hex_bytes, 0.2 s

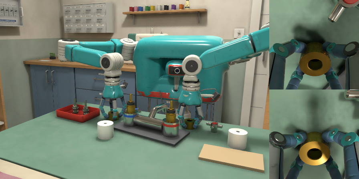R -86 321 935, 0 100 1, 23 1 -97, 36, tips 0 -24 123, 25 0 123, 0 25 123, -24 0 123. L 198 322 842, 0 100 -1, 62 -1 -78, 35, tips 0 25 123, 24 0 123, 0 -23 123, -25 0 123. Base. Camera 338, 0 23 97, 100 0 0

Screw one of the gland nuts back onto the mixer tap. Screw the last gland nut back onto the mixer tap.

7FB7FD73E800800800D768007F98117FA8008038007F88047FA80080C7FD7FF733800800800D698008008008008008008008008007F0800806800800800
